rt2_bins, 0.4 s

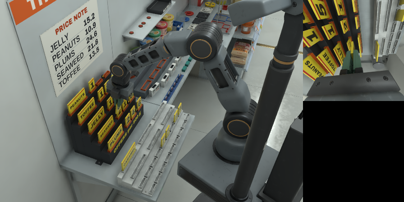R 516 170 1058, 14 4 -99, -94 -32 -15, 5. Base. Camera -229 786 1897, 51 -56 -66, -74 -67 0

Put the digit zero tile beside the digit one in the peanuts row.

0 191 107 158 131 120 128 255 128 128 128
